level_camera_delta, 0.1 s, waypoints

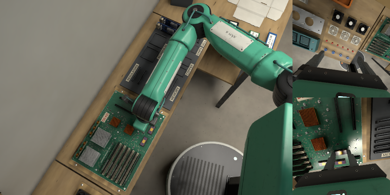R -6 965 245, 0 100 0, 48 0 88, 39. L -172 757 -197, 0 100 0, 27 0 96, 110. Base. Camera 981, 0 94 35, 100 0 0

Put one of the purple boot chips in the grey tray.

R500500500500501501461 L500500500500500500500 B500500500
